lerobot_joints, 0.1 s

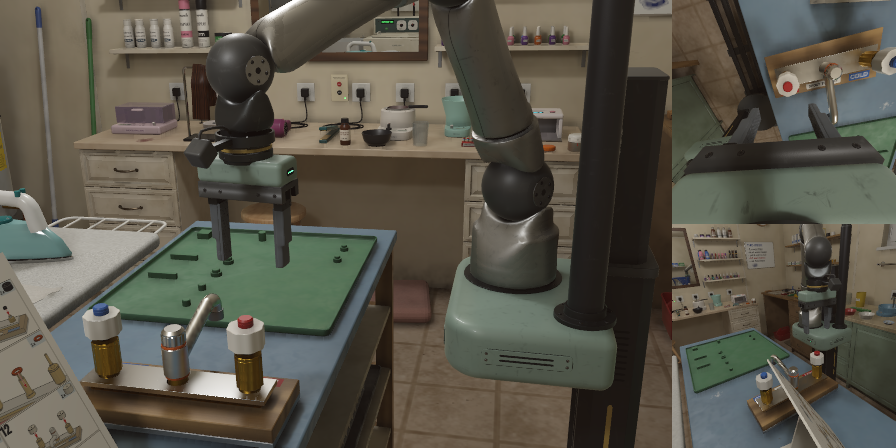R joints -50 21 4 92 -1 67 -29, 354 412 230, 0 0 -100, 99 -12 0, 69. Torso joints 525. Base. Camera 48 1176 538, 24 -92 -32, -97 -24 -3
{"j1.pos": -49.9, "j2.pos": 20.8, "j3.pos": 3.6, "j4.pos": 91.9, "j5.pos": -1.4, "j6.pos": 67.2, "j7.pos": -29.0, "grip.pos": 63, "t1.pos": 525.3, "forward.pos": 0.0, "left.pos": 0.0, "turn_left.pos": 0.0}

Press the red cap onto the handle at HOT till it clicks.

{"j1.pos": -49.7, "j2.pos": 17.0, "j3.pos": 3.8, "j4.pos": 94.9, "j5.pos": -1.3, "j6.pos": 68.0, "j7.pos": -29.1, "grip.pos": 97, "t1.pos": 525.3, "forward.pos": 0.0, "left.pos": 0.1, "turn_left.pos": 0.0}
